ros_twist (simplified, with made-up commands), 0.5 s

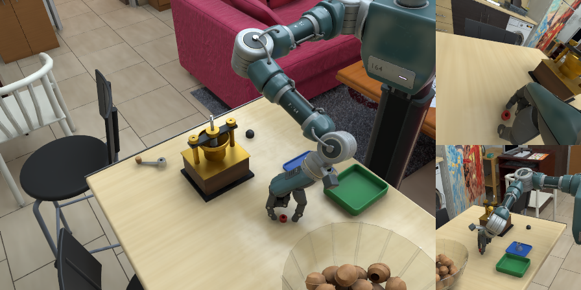R 549 52 15, 18 15 -97, 65 -76 0, 21, tips 15 21 124, 15 71 125, 7 43 70, -10 41 62, -22 40 56. Camera 1013 424 796, -45 -59 -67, -76 65 -7

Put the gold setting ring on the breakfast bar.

twist: {linear: {x: 0.002, y: -0.018, z: 0.117}, angular: {x: 0.00, y: 0.00, z: -0.02}}
gripper: {position: 0.030}
thumb: {thumb_x: 0.002, thumb_y: -0.002, thumb_z: 0.000}
index: {index_x: 0.000, index_y: 0.010, index_z: 0.000}
middle: {middle_x: 0.000, middle_y: 0.000, middle_z: 0.005}
ring: {ring_x: 0.000, ring_y: 0.000, ring_z: 0.005}
little: {little_x: 0.000, little_y: 0.000, little_z: 0.005}
